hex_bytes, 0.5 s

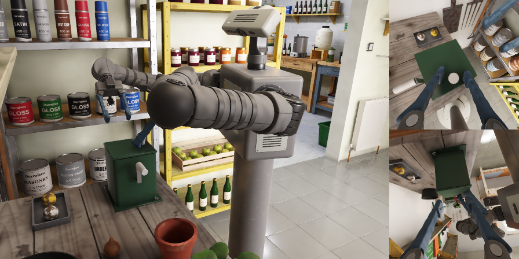R -272 327 1061, 38 56 -74, 89 0 46, 60. L -176 373 959, -60 80 8, 13 0 99, 50. Camera 1452, 1 33 94, 100 -2 0

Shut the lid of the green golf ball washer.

80080080080080080084596080742280080080098F
